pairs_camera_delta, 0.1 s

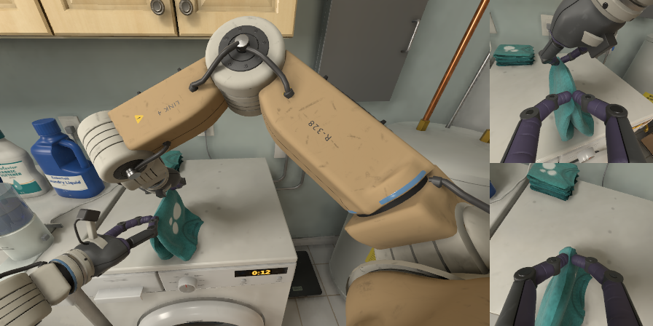R -212 71 553, -14 29 95, 95 -22 21, 2, tips 0 -11 144, 0 7 144. L -220 133 454, 30 -21 93, 95 1 -31, 0, tips 0 9 144, 0 -7 144. Base. Head -45 31. Camera 499, 0 -85 -52

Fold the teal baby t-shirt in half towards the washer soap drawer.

R: position x=-11 y=+5 z=+2 rotation rx=+0.4 ry=-0.1 rz=-0.5 grip=-2 thumb thumb_x=+0 thumb_y=+16 thumb_z=-8 index index_x=+0 index_y=-21 index_z=-11 | L: position x=-10 y=+4 z=+3 rotation rx=+0.0 ry=+0.2 rz=-1.3 thumb thumb_x=+0 thumb_y=-14 thumb_z=-7 index index_x=+0 index_y=+21 index_z=-11 | base forward=+0 left=+0 turn_left=+0.0
